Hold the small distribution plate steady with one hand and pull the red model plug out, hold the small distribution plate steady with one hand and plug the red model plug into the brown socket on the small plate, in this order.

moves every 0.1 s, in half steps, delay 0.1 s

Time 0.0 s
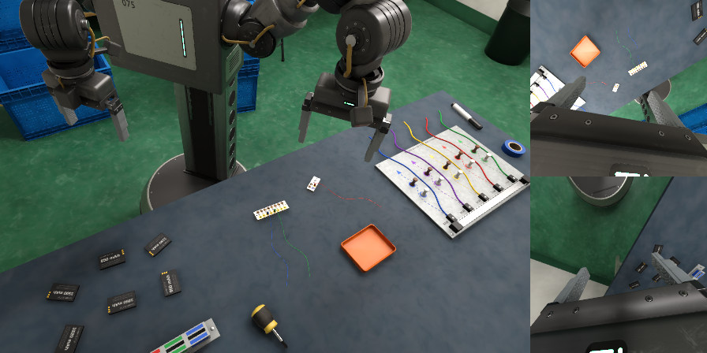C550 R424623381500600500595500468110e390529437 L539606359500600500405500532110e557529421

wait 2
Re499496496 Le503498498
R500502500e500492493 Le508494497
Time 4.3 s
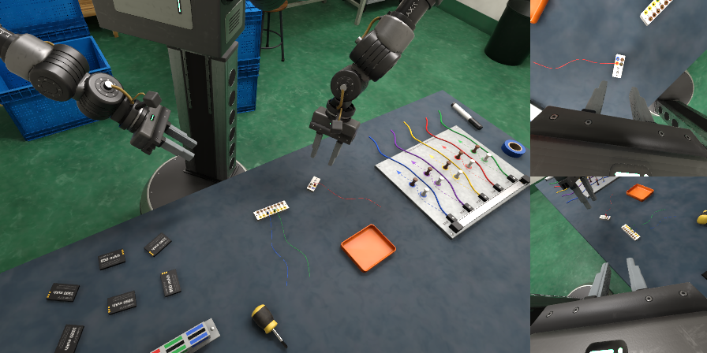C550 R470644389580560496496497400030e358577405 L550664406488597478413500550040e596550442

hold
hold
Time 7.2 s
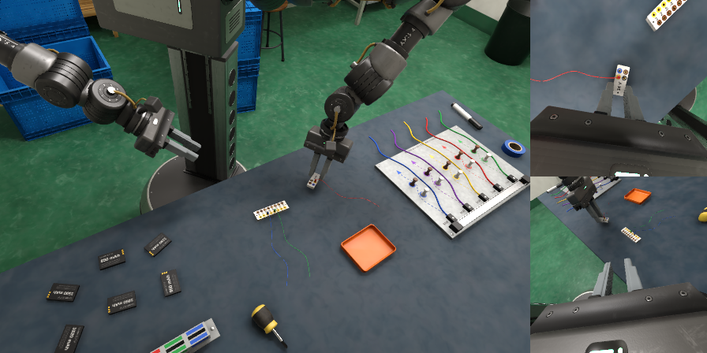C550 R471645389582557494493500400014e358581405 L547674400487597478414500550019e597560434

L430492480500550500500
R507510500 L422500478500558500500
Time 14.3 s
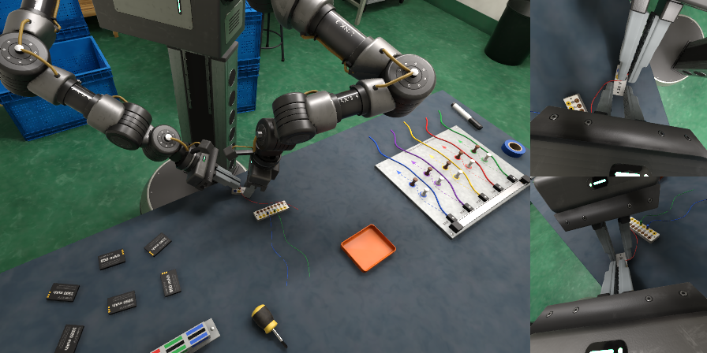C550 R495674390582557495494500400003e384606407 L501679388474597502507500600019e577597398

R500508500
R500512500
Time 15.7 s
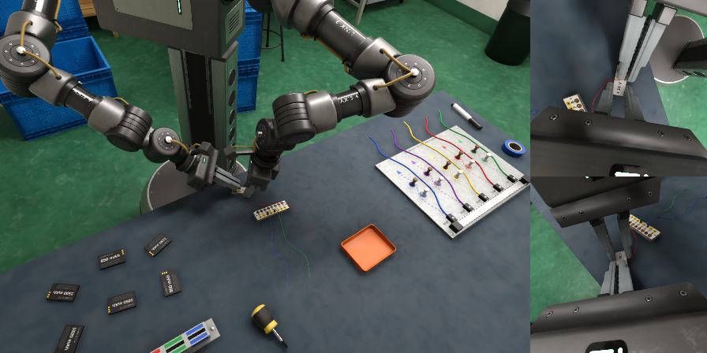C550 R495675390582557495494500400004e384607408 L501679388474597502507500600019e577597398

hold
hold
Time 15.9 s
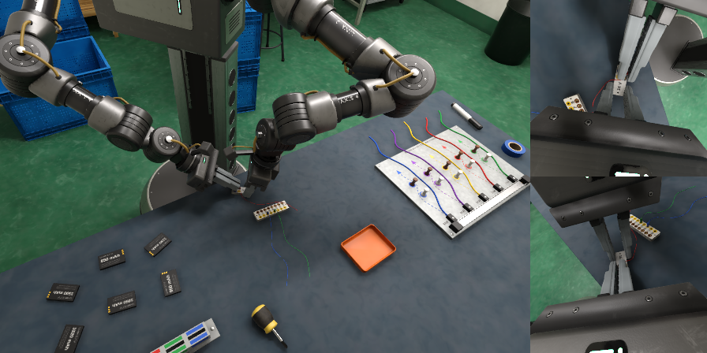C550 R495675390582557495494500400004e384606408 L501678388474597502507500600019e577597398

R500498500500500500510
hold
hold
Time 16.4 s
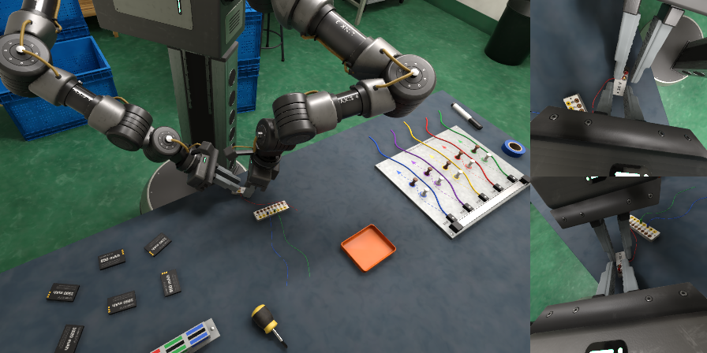C550 R495675390582557495494500400014e384606408 L501679388474597502507500600019e577597398

hold
R486498500
R472492502
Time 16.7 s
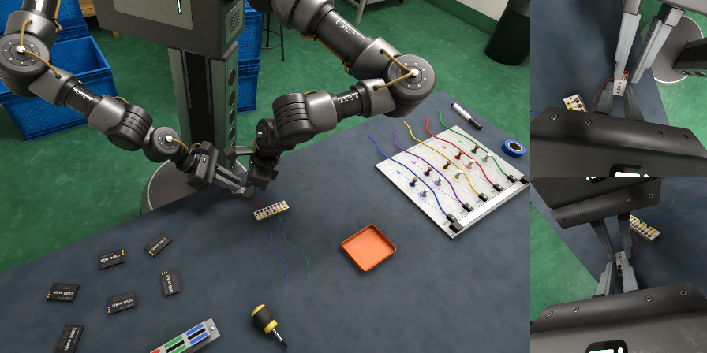C550 R495675390582557495494500400014e384606408 L501679388474597502507500600019e577597398

R458476502
R451458502
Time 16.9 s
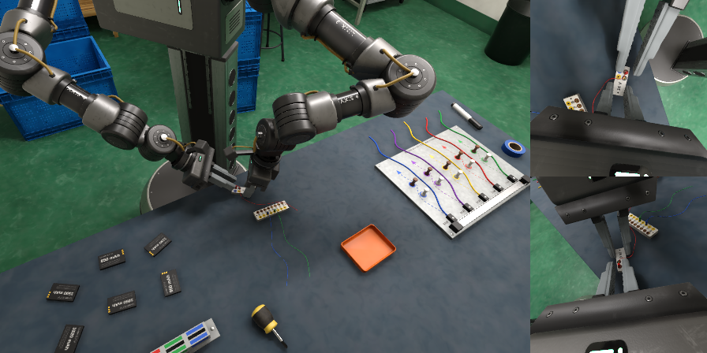C550 R492674390582558495494500400014e381605407 L501679388474597502507500600019e577597397

R446444503
R446436503 L500498500
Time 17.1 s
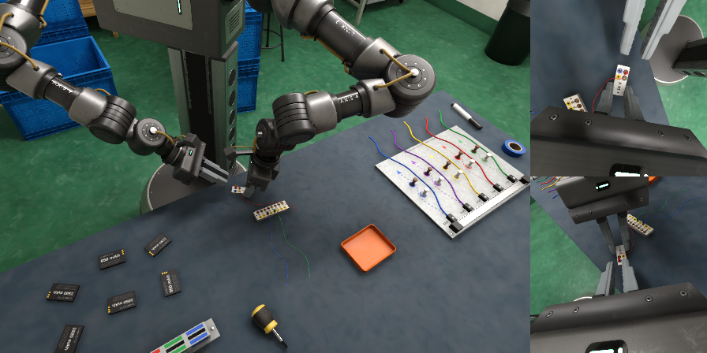C550 R486668390582557495494500400014e375602406 L501679388474597502507500600019e577597397

R451438502500500500500 L500486500
R458448502 L503472501500498500500
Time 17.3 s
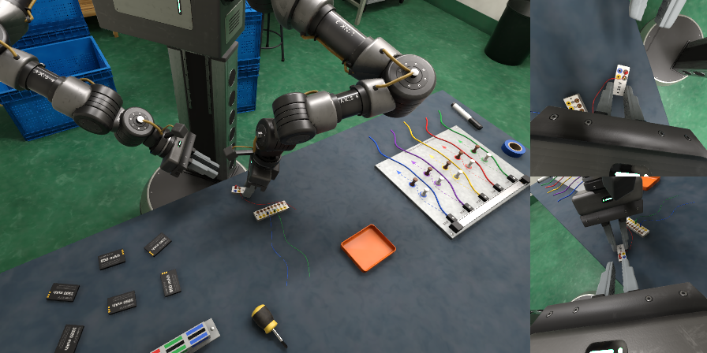C550 R480662391582558495493500400014e369597406 L501678388474597502507500600019e577597397

R475470502 L518464505500490500500
R491488501 L536466510500480500500
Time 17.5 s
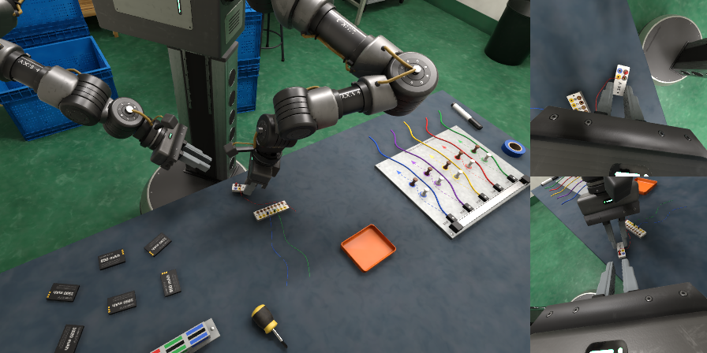C550 R476657391582557494493500400014e363592406 L502675388474597502506500600019e578596397

L553480514500462500500
R503500501 L568494519500448500500
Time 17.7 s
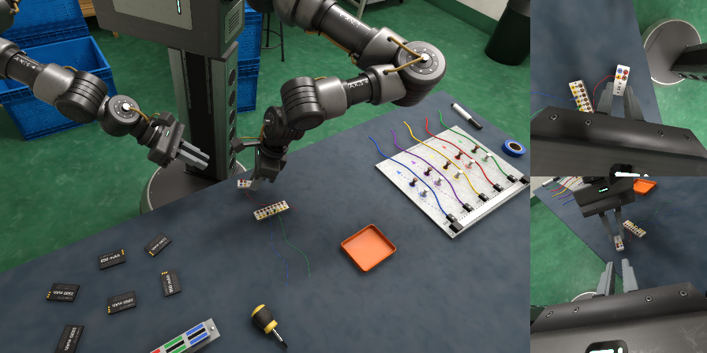C550 R476656391582557495493500400014e362591406 L506671389474597499496500600019e581592401

L578498522500442500500
L581498522500442500500
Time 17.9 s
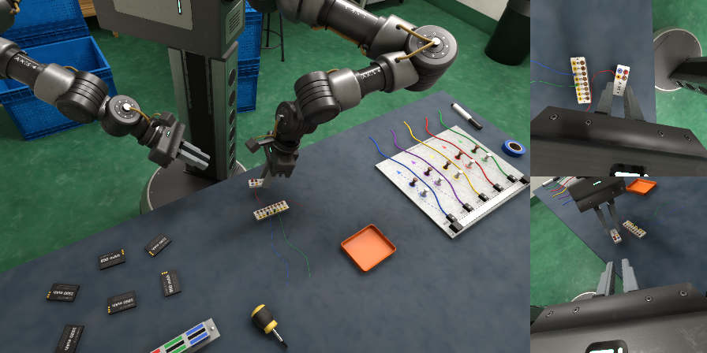C550 R476656391582558495494500400014e362591406 L514671391475597494475500597019e587587407

L583498523500442500500
L583498523500442500500
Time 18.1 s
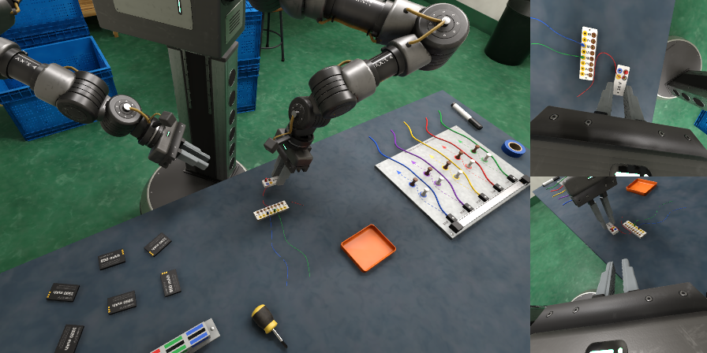C550 R476656391582557495494500400014e362591406 L523671394477597489455500589019e592580416

L585500522500442500500
L582500521498444501500
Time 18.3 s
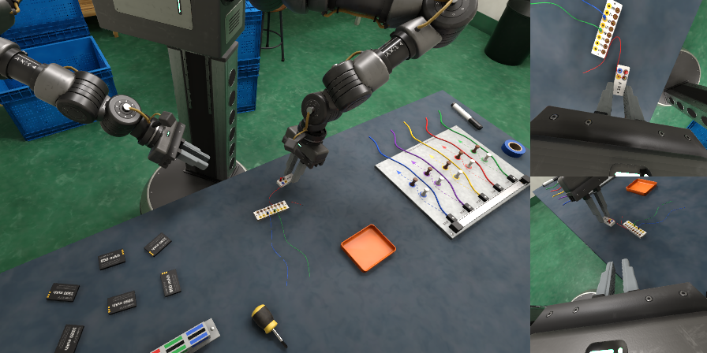C550 R476656391582557495494500400014e362591406 L532671396480597484437500578019e595571423

L568500519498444501500
L552504516500452500500
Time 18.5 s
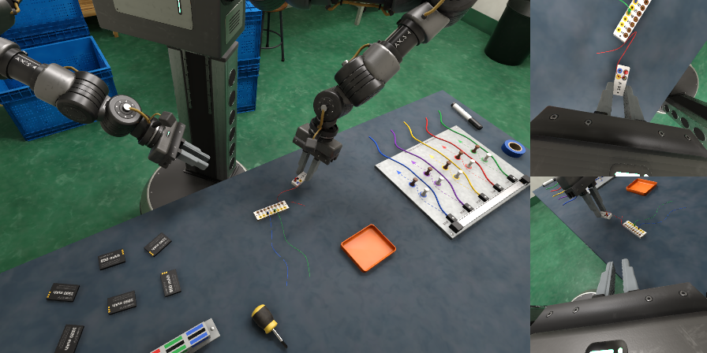C550 R476656391582557495494500400014e362591406 L541671398484597480422500563019e596564429

L538516510500472500500
L530526509500490500500
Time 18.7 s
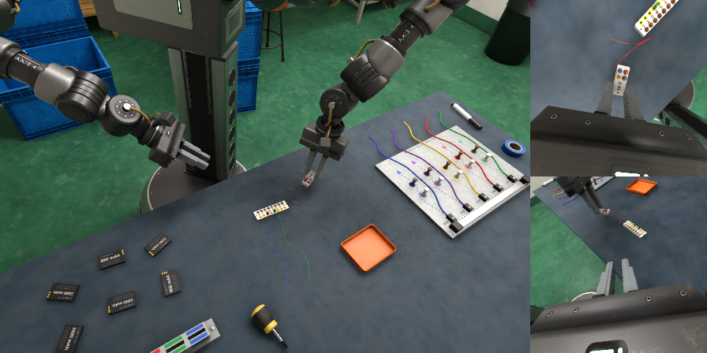C550 R476656391582557495494500400014e362591406 L546672399487597478413500549019e597560432

L515526504
L504524502
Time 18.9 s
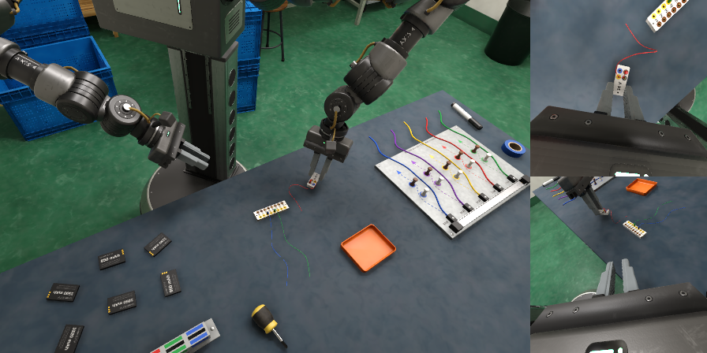C550 R476656391582557495494500400014e362591406 L548675400487597477412500548019e597560433

L498518501
L500512500
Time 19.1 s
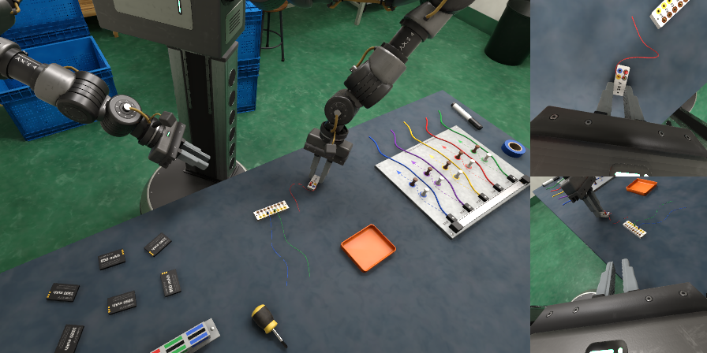C550 R476656391582558495494500400014e362591406 L548677400487597477412500548019e597561432

hold
L498502501
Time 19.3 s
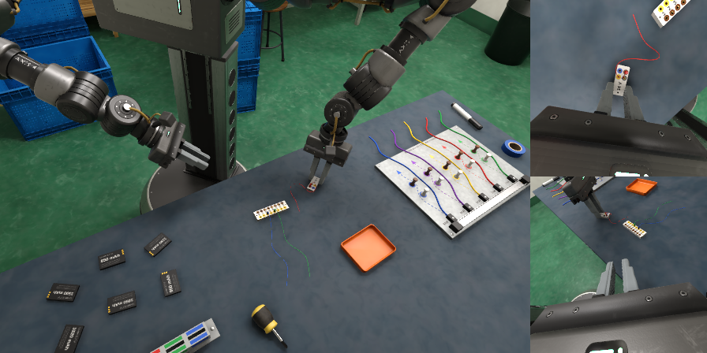C550 R476656391582557495494500400014e362591406 L549678400487597477412500548019e597562431

hold
hold
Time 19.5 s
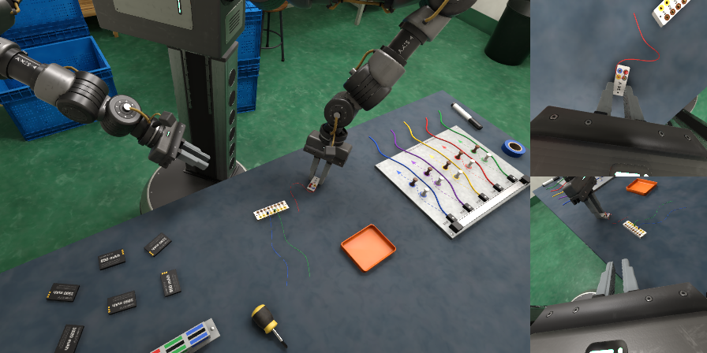C550 R476656391582557495494500400014e362591406 L549679400487597477412500548019e597563431

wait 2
L500500500500500500515
hold
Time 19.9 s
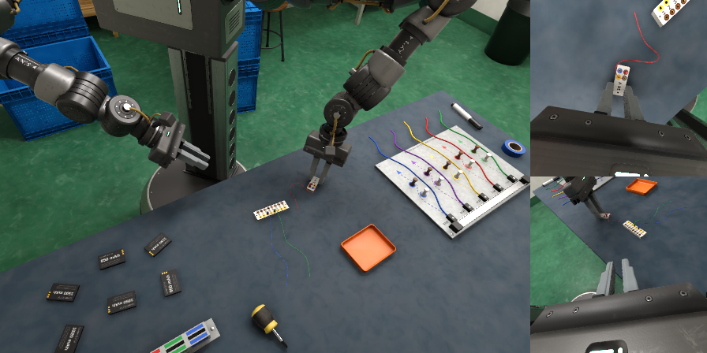C550 R476656391582557495494500400014e362591406 L548678400487597477412500548019e597563431

hold
hold
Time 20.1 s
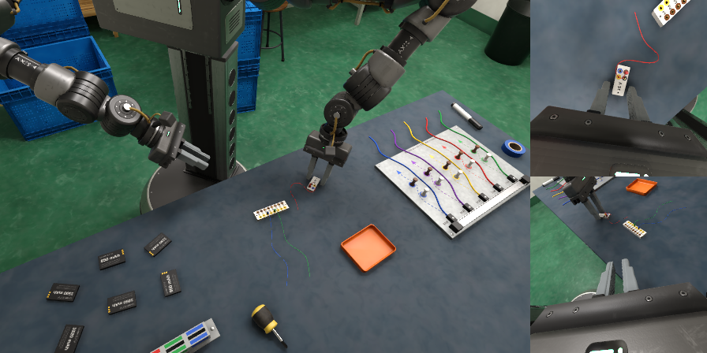C550 R476656391582557495494500400014e362591406 L549679400487597477412500548034e597563431

L501490504
L505472511e502478525
